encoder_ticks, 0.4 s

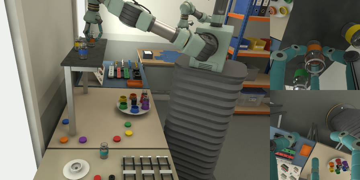R joints 104 87 -73 126 -132 150 49, 295 -428 1221, 0 0 -100, -40 92 0, 73, tips 0 -44 146, 39 22 146, -38 22 146. L joints 113 29 -99 54 -119 120 74, 639 280 1282, 12 0 -99, 0 100 0, 34, tips 0 24 146, 23 -13 146, -21 -12 146. Torso joints 494. Base. Camera -57 1203 1539, 36 -82 -44, -90 -43 7
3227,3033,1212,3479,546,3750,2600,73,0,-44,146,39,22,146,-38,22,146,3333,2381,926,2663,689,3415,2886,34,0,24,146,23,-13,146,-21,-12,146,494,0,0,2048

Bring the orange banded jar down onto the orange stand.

3227,3034,1213,3479,546,3750,2600,73,0,-45,146,40,23,146,-38,22,146,3351,2439,988,2962,693,3446,3119,19,0,9,139,4,-2,136,-1,-1,135,494,0,0,2048
